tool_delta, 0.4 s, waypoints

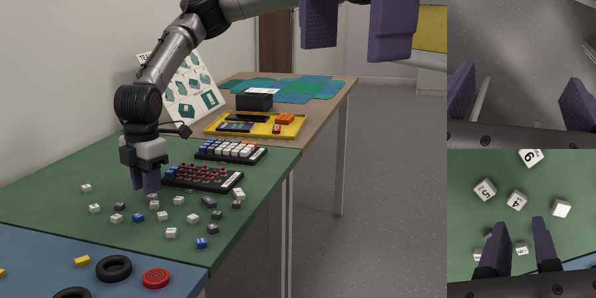R -173 386 891, 0 100 0, 72 0 -69, 26. L 116 53 440, 0 100 0, -38 0 92, 94. Camera 1207, -1 33 94, 100 4 0

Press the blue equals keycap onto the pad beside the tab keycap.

R466520527500499510500 L500500500500500500500
